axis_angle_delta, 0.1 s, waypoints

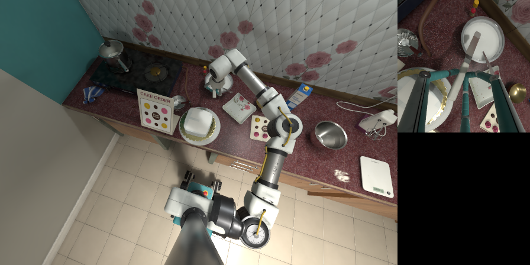R 690 100 202, 32 6 -95, 24 -97 2, 11, tips 0 -19 199, 4 8 199, -2 8 198. Base. Camera 116 15 959, 34 12 -93, 32 -95 0

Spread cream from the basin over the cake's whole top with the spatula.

position: 0.4 0.1 -0.2; rotation: 0.41 -0.80 -0.44 0.5; gripper: 7.4; thumb: 0.0 4.8 -2.3; index: -4.8 -3.3 -3.6; middle: 4.6 -3.3 -3.6
base: 0.0 0.0 0.0
